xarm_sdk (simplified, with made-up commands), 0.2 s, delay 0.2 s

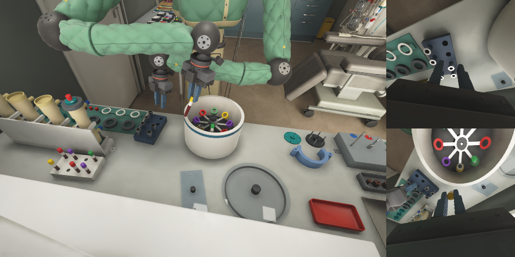R 598 -147 1034, 3 -17 -99, 74 67 -10, 15. L 461 -290 904, 16 -12 -98, 74 67 4, 32. Base. Camera 1141 -199 1429, -69 7 -72, 9 100 1
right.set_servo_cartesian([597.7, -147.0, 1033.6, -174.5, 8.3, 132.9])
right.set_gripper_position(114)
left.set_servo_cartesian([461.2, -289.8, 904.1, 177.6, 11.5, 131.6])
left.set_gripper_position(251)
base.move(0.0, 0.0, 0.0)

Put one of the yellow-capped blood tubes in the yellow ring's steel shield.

right.set_servo_cartesian([586.5, -84.6, 998.7, -173.6, 11.1, 133.0])
right.set_gripper_position(1)
left.set_servo_cartesian([440.4, -319.5, 882.1, 179.3, 9.9, 149.8])
